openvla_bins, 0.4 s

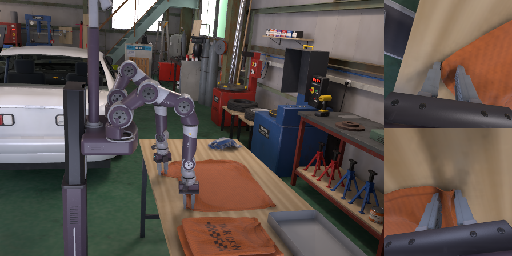R -15 373 1714, 0 96 27, -100 1 -2, 27. L -171 259 2082, -2 95 30, 88 -13 46, 29. Base. Camera 1654, 7 -96 -27

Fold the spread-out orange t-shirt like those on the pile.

130 128 128 129 129 125 54 129 127 129 129 130 126 55 128 128 128
